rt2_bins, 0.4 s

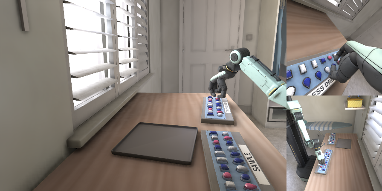R 504 -361 52, 0 -1 -100, 59 -81 1, 8, tips 22 36 129, 24 75 131, 8 52 89, -13 49 80. Base. Camera 534 831 333, 31 -93 -22, -95 -31 -3

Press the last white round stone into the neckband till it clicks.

0 126 177 126 128 129 110 238 128 128 128 128 128 128 128 128 128 128 128 128 128 128 128
